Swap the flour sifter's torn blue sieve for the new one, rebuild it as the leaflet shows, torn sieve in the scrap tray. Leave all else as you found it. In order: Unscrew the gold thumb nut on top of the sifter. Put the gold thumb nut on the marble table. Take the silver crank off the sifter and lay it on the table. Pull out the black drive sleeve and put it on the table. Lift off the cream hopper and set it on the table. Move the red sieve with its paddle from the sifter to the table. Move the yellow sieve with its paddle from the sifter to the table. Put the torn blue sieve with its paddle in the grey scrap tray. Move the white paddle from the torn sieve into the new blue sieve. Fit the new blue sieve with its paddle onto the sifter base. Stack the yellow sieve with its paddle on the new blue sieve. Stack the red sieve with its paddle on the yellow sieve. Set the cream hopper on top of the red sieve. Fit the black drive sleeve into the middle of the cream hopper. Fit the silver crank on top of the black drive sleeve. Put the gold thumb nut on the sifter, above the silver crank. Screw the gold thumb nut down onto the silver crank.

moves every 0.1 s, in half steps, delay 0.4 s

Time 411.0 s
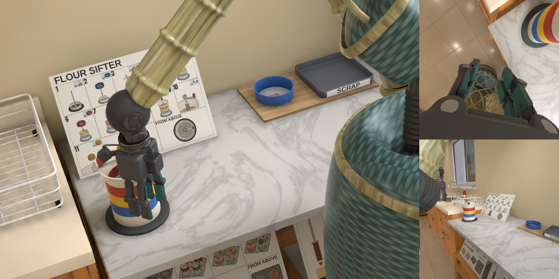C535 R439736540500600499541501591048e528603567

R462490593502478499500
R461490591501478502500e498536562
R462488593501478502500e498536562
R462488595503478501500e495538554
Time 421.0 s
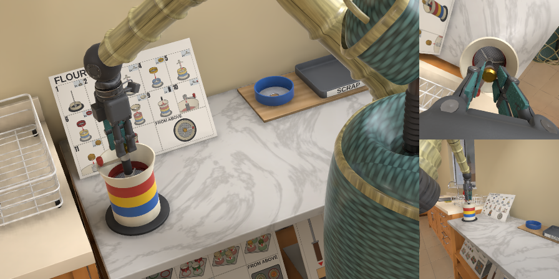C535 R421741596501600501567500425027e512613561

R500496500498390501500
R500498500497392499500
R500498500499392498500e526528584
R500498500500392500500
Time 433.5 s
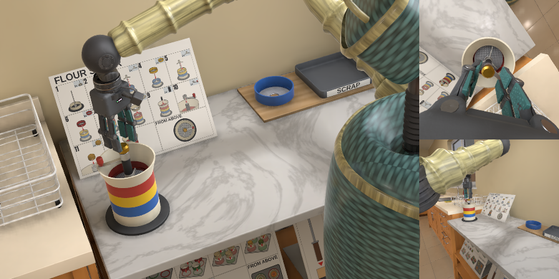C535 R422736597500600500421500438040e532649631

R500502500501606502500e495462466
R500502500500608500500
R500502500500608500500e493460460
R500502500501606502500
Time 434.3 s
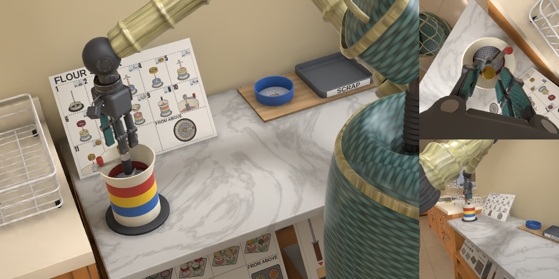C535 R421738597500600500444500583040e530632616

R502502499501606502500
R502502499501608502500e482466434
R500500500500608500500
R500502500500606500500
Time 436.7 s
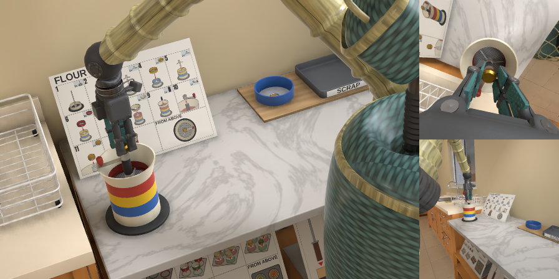C535 R422741597500600500554500416027e512613560

R500496500499392498500
R502496499499392498500e529522585
R502496499497394499500
R502496499497394499500
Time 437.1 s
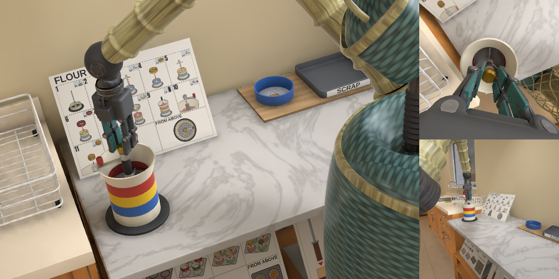C535 R422740597500600501598500480027e518614577

R504498499499394498500
R504498499499392498500e520536571
R504498499499392498500
R504498499499392498500e518542568
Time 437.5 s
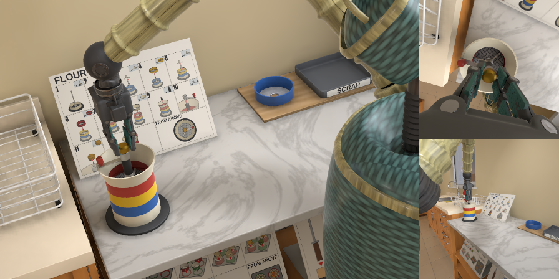C535 R421740597500600500581500558027e523619594

R504498499499394498500
R504498499499392498500
R504498499499392498500e511546553
R502498499499394498500
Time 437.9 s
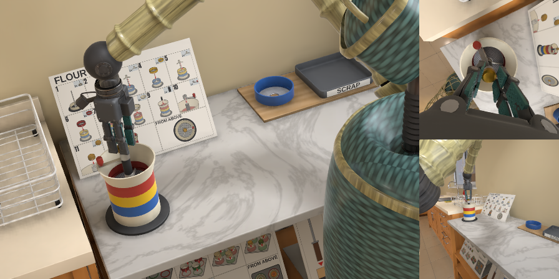C535 R421740597499600501513500599027e527627609

R502498499499394498500e508546544
R502498499499392498500
R502498499499392498500e506542538
R502498499500392500500
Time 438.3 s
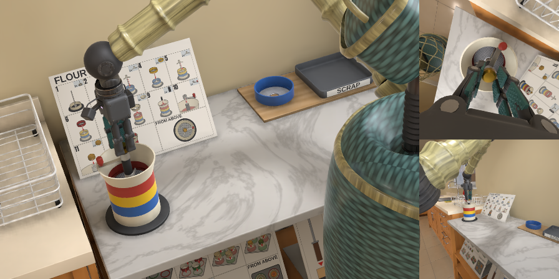C535 R421740597499600500436499577027e530637620

R502498499500392500500e506540532
R501498497500394500500
R501500497499394498500e503540527
R501500497499396498500
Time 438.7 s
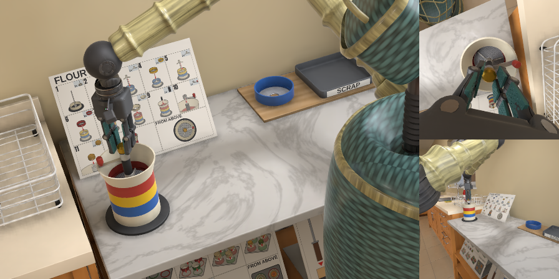C535 R422740597500600500400500505027e531646628

R499500498499396498500e501536521
R499500498500396500500
R501500497500402500500e501532516
R501500497500436500500
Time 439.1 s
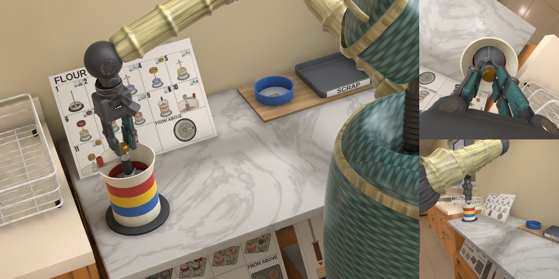C535 R422740597500600501427500431027e532654634

R499500496499478498500
R499500496499496498500
hold
R501500496500500500513
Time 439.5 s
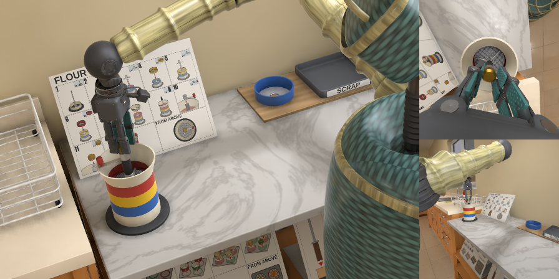C535 R422740597499600501492501400027e532660637

hold
hold
hold
R500500500498506501500
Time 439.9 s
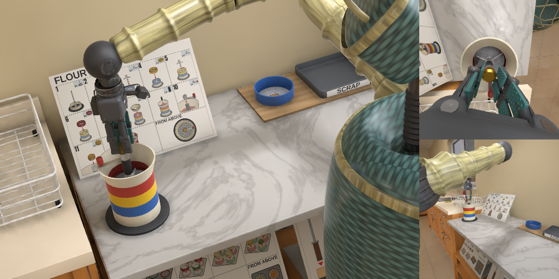C535 R422740597500600501497501400027e532660637

R500500500498540501500
R500498500500580500500e501478489
R500498500502598499500
R500500500501602502500e498468482
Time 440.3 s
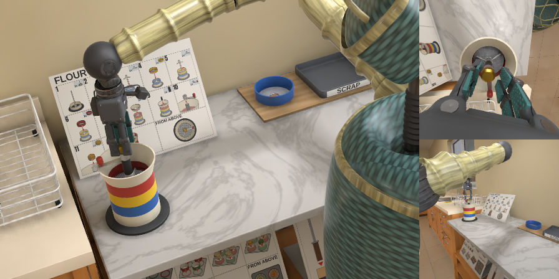C535 R422740597500600500497500400040e532660637

R500500500501604502500
R502500499500606500500e499466479
R500498500500606500500
R500498500500608500500e497464473
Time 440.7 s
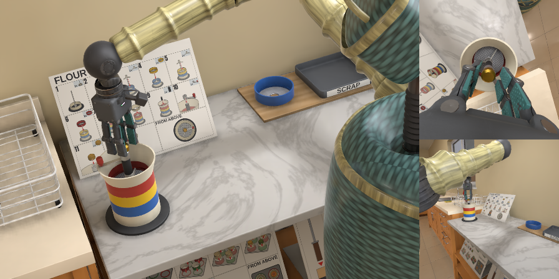C535 R422740597500600500441500419040e532654634

R500498500500608500500
R500500500501608502500e496460468
R500498500501608502500
R500498500500606500500e492460463
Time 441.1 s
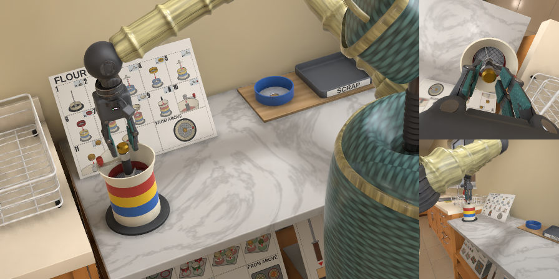C535 R422740597500600500401500487040e531646628

R500498500500608500500
R500500500500608500500e489458455
R500498500500606500500
R500500500501606502500e489460447
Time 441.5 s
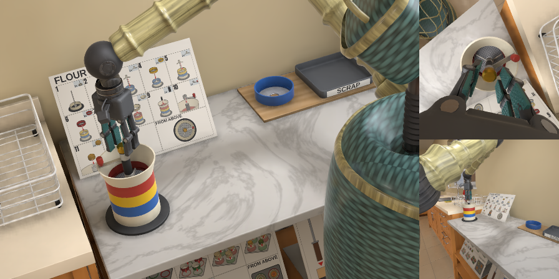C535 R422740597500600500423500564040e530637620

R500500500501606502500
R500498500500608500500e484462440
R500496500500608500500
R500500500500606500500e482466432
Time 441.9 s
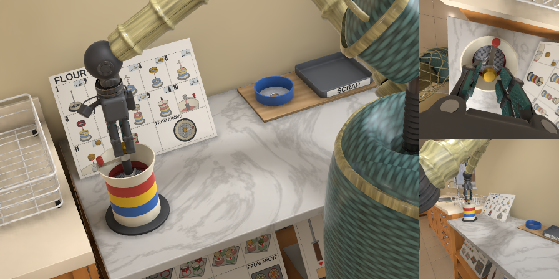C535 R422740597500600500495500600040e528628610

R500500500501606502500
R500498500501608502500e478472427
R500498500500608500500
R500498500500606500500e475480424
